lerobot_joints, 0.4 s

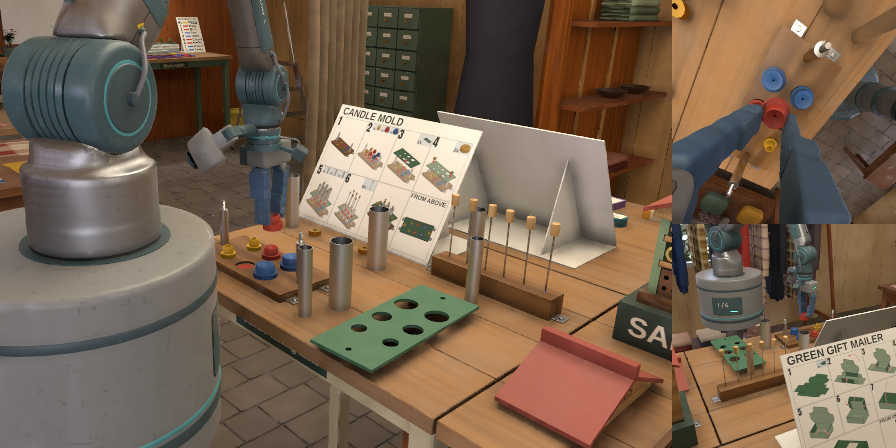R joints -51 39 119 -1 22 -77, 320 361 120, 0 -1 -100, -77 -64 1, 27. Torso joints 283. Base. Camera 60 -791 522, 31 89 -33, 95 -32 3
{"j1.pos": -51.5, "j2.pos": 38.6, "j3.pos": 119.3, "j4.pos": -1.2, "j5.pos": 22.4, "j6.pos": -76.8, "grip.pos": 30, "t1.pos": 283.0, "forward.pos": 0.0, "left.pos": 0.0, "turn_left.pos": 0.0}

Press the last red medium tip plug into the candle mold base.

{"j1.pos": -57.4, "j2.pos": 45.2, "j3.pos": 120.3, "j4.pos": 0.5, "j5.pos": 14.9, "j6.pos": -72.6, "grip.pos": 0, "t1.pos": 283.0, "forward.pos": 0.0, "left.pos": 0.1, "turn_left.pos": 0.0}
